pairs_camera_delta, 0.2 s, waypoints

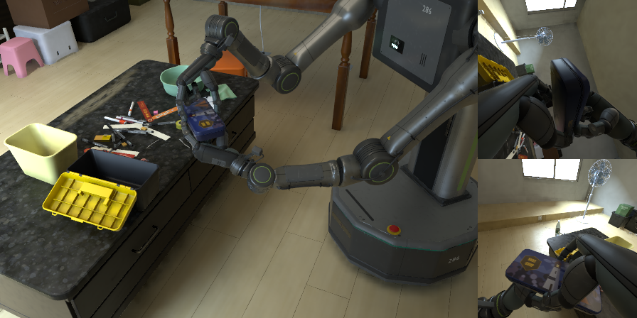R -109 -131 1243, 19 96 19, -94 23 -25, 53, tips 18 7 148, 17 102 149, 7 54 74, -12 51 67, -26 49 60. L -111 -115 1271, -31 -87 39, 94 -23 26, 51, tips 19 -9 148, 18 -102 149, 8 -53 76, -12 -49 68, -26 -49 61. Camera 978, -3 -80 -60

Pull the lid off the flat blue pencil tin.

R: position x=-1 y=-16 z=-13 rotation rx=-0.1 ry=-0.2 rz=+0.1 grip=-15 thumb thumb_x=+2 thumb_y=+34 thumb_z=-4 index index_x=+4 index_y=-33 index_z=-5 middle middle_x=+0 middle_y=+0 middle_z=+0 ring ring_x=+0 ring_y=+0 ring_z=+0 little little_x=+1 little_y=-1 little_z=+0 | L: position x=+0 y=+2 z=+1 rotation rx=+0.0 ry=+0.1 rz=-0.2 grip=-15 thumb thumb_x=+0 thumb_y=-32 thumb_z=-4 index index_x=+2 index_y=+33 index_z=-5 middle middle_x=-1 middle_y=-1 middle_z=-1 ring ring_x=+0 ring_y=+0 ring_z=+0 little little_x=+0 little_y=+0 little_z=+0
